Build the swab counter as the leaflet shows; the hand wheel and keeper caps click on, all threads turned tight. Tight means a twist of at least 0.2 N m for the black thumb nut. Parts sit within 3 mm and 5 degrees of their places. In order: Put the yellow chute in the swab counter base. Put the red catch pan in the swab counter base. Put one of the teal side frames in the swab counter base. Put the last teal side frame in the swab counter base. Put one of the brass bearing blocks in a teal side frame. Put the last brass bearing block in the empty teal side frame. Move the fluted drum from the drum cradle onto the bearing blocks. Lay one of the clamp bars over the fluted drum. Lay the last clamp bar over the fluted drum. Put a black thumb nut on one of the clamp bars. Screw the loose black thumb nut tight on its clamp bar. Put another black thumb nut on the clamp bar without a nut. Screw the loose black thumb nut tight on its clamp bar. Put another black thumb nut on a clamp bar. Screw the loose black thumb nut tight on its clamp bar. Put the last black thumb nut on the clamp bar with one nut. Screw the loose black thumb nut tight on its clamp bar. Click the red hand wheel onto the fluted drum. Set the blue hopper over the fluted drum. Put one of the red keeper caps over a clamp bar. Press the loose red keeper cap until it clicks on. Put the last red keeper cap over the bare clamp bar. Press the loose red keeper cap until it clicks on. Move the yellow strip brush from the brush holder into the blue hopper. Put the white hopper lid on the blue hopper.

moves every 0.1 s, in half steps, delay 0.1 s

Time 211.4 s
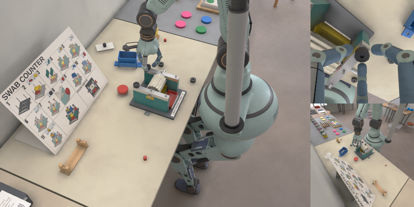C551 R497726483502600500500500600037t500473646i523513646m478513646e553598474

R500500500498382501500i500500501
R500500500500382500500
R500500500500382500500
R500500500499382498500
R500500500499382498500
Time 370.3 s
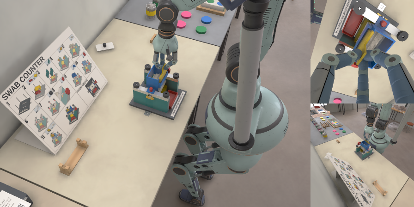C551 R513707461500600498408501538000t500491646i505505645m495505645e582595452

R500520500
R503516501
R502512499
R500506500
hold
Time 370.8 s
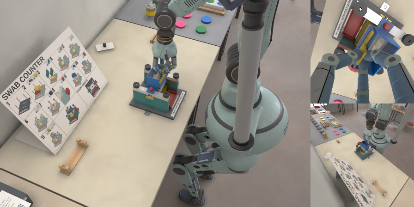C551 R513712461501600498408502538000t500491646i505505645m495505645e579595452

hold
Rt500518490i482488486m519487485
Rt500506497i493496496m507495496
R500498500t500499500i501500500m499500500
R500494500t500497500i503501500m497502500
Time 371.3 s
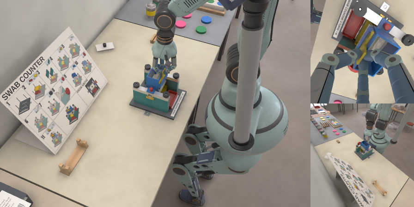C551 R513712461501600499408502538002t500490647i506506645m494506646e579595452

R498476501t500496500i504502500m496502500
R496458506t500486499i512506501m488506500
R483460525t500486499i512505501m488505500
R462472546500498500500t500491500i510504501m490504501
R441492570500496500500t500498500
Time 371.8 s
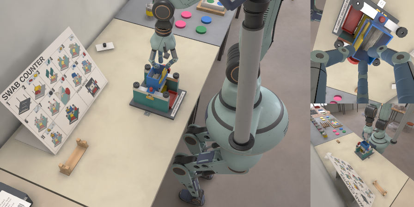C551 R509704466501600498407502538030t500475646i518511646m482511646e580595452

R427510587500496500500
R423524594502496499500
R425530598503494501500i501500500m499500500
R428536595503494501500
R430540594503494501500
